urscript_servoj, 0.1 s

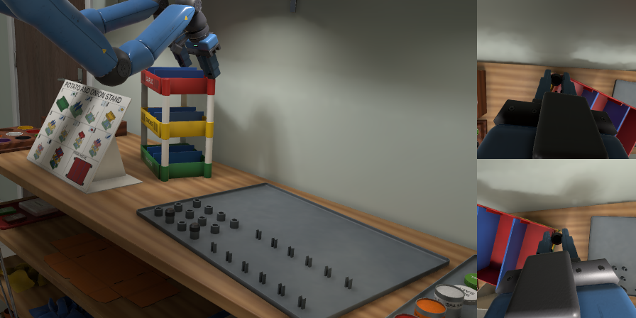R joints -9 45 81 -1 -96 2, 745 -116 341, 50 6 -86, 11 -99 0, 23. L joints -6 63 45 0 -77 1, 841 134 340, 50 -6 -86, -10 -100 1, 23. Torso joints 801. Base. Camera -347 -1336 527, 68 68 -27, 71 -70 6
servoj([-0.1535, 0.7879, 1.4160, -0.0161, -1.6775, 0.0345]) # right
rq_move(192) # right
servoj([-0.1046, 1.0941, 0.7846, 0.0060, -1.3489, 0.0090]) # left
rq_move(191) # left
set_torso([0.801])
set_base([0.000, 0.000, 0.0000])

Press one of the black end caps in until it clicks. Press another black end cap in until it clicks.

servoj([-0.1521, 0.7908, 1.3811, -0.0146, -1.6547, 0.0340]) # right
rq_move(255) # right
servoj([-0.1039, 1.1154, 0.7163, 0.0071, -1.3099, 0.0081]) # left
rq_move(255) # left
set_base([0.000, 0.000, -0.0001])
